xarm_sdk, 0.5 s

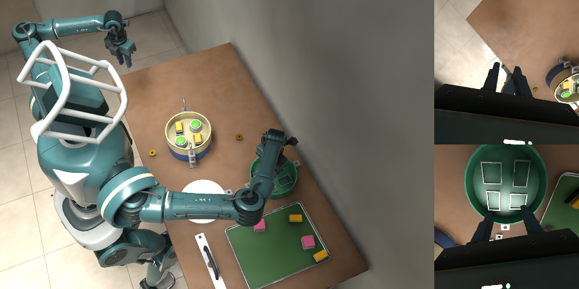R 538 -277 101, -1 1 -100, 5 -100 -1, 54. L 365 398 227, 0 -1 -100, 41 -91 1, 28. Base. Camera -53 -742 1435, 32 42 -85, 78 -62 -1
right.set_servo_cartesian([537.9, -277.2, 101.4, -179.6, 0.3, 2.9])
right.set_gripper_position(418)
left.set_servo_cartesian([364.5, 398.0, 226.8, 179.7, 0.2, 24.0])
left.set_gripper_position(213)
base.move(0.0, 0.0, 0.0)

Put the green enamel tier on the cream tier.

right.set_servo_cartesian([558.1, -366.4, 84.5, -179.8, 0.2, -4.1])
left.set_servo_cartesian([364.3, 397.9, 227.0, 179.7, 0.2, 24.0])
